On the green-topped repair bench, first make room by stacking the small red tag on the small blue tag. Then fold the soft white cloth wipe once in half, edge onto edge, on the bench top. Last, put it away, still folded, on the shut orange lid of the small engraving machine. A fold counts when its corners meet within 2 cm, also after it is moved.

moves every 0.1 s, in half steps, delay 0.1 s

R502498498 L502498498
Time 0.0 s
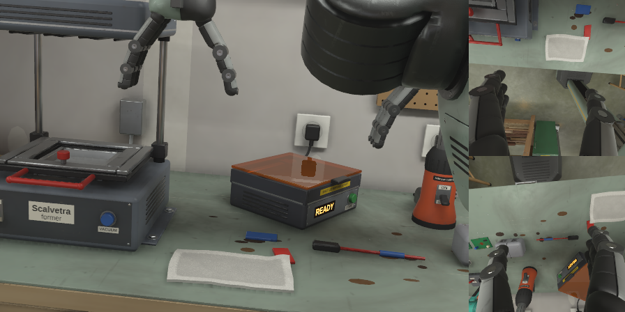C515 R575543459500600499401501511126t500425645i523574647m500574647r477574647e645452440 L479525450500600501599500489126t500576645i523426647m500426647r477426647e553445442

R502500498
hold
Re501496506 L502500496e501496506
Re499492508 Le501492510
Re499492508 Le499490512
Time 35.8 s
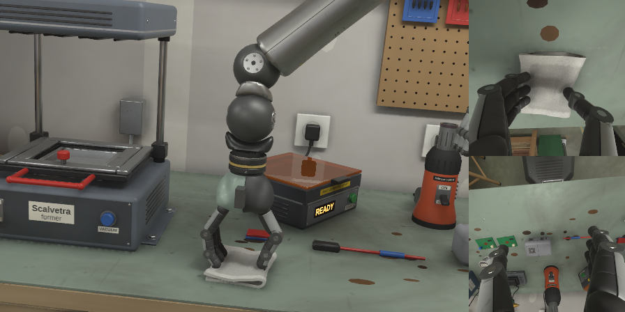C515 R607543455500600499401500511126t500425645i523574647m500574647r477574647e669432446 L506598464500600500597500477053t500536645i523465647m500466647r477465647e560474460

Lt500495500i500505500m500505500r500505500
Lt500495500i500505500m500505500r500505500
Lt500495500i500505500m500505500r500505500
Lt500495500i500505500m500505500r500505500
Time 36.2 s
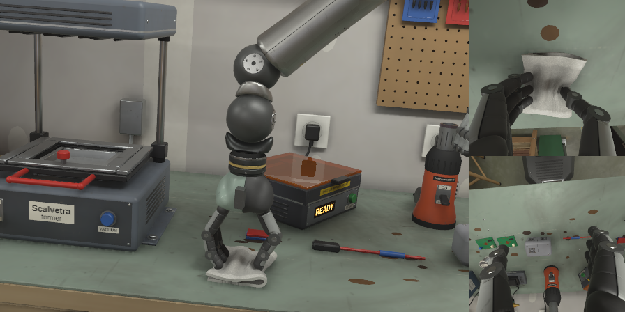C515 R607543454500600499401500511126t500425645i523574647m500574647r477574647e669432446 L506598464499600500597501477044t500531645i523470647m500470647r477470647e560474460

Lt500495500i500505500m500505500r500505500
Lt500495500i500505500m500505500r500505500
Lt500495500i500505500m500505500r500505500
Lt500495500i500505500m500505500r500505500
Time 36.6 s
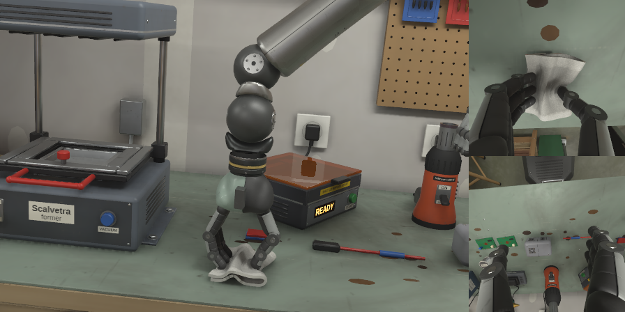C515 R607543455500600499401500511126t500425645i523574647m500574647r477574647e669432446 L506598464499600500597501477034t500526645i523475647m500475647r477475647e560474460

Lt500494500i500505500m500505500r500505500
Lt500494500i500505500m500505500r500505500
L502504498t500494500i500505500m500505500r500505500
Lt500494500i500505500m500505500r500505500
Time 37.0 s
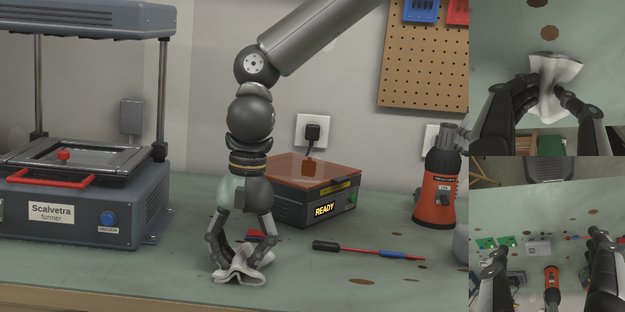C515 R607543455500600499401500511126t500425645i523574647m500574647r477574647e669432446 L506598464500600500597500477025t500522645i523479646m500479646r477479647e560474460

Lt500494500i500505500m500505500r500505500
Lt500494499i500505500m500505500r500505500
Lt500494499i500505500m500505500r500505500
Lt500494499i500505500m500506500r500505500
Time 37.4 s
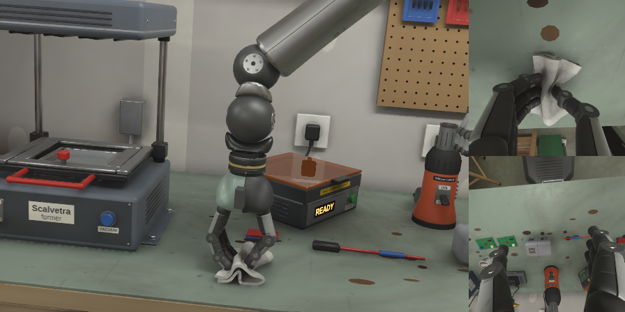C515 R607543454500600499401500511126t500425645i523574647m500574647r477574647e669432446 L506598464500600500597500477015t500516645i523485647m500484647r477485647e560474460

Lt500494500i500505500m500506500r500505500
Lt500499500i500505500m500504500r500506500
L504502496i500506500m500502499r500506500
L504504496i500506500r500507500
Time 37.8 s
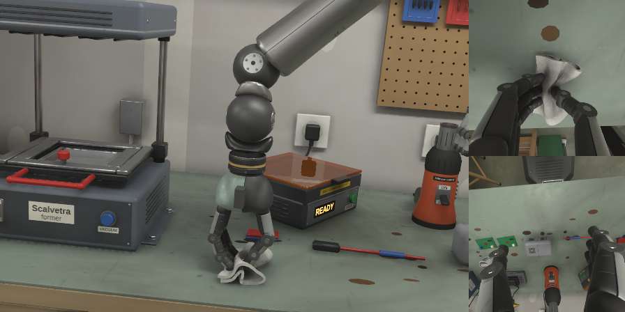C515 R607543454500600499401500511126t500425645i523574647m500574647r477574647e669432446 L506597464500600500597500477012t500515646i523489647m500486648r477489647e560474460

Li500507499r500507499
Lt500498499i500508499r500508499
Li500508499r500508499
L504502496t500496499i500503499r500503499
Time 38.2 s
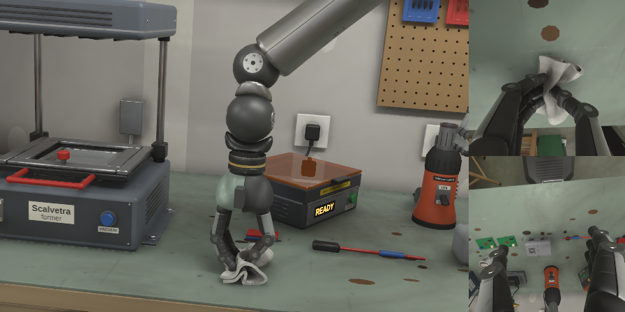C515 R607543454500600499401500511126t500425645i523574647m500574647r477574647e669432446 L506597464500600500597500477013t500517646i523493648m500486647r477493648e560474460

Lt500492497i500504498m500503499r500504498
Lt500489496i500505497m500505499r500506497
L502504498t500487495i500507497m500506498r500507497
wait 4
L502504496
hold
hold
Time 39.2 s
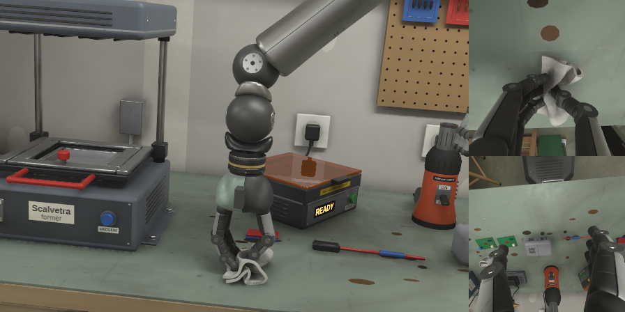C515 R608543455500600499401500511126t500425645i523574647m500574647r477574647e669432446 L506598464500600500597500477010t500515646i523494647m500487647r477495647e560474460

L500504498
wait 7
L500502498
hold
L498504498
hold
